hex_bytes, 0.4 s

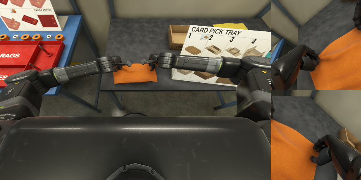R 107 556 410, -6 100 3, -9 -3 100, 24, tips 15 22 124, 21 63 125, 4 60 125, -13 61 122, -28 66 109. L -105 558 397, 7 100 5, 0 5 -100, 0, tips 17 -45 122, 23 -58 126, 5 -53 124, -13 -50 121, -27 -51 110. Base. Head 0 66. Camera 573, 0 92 39, 100 0 0

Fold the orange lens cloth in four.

800800800800800800E728008448028007B48018007B28028007B18018007A9800800800800800800800FFF800800800800800800800800800800800800800800800800800800800800
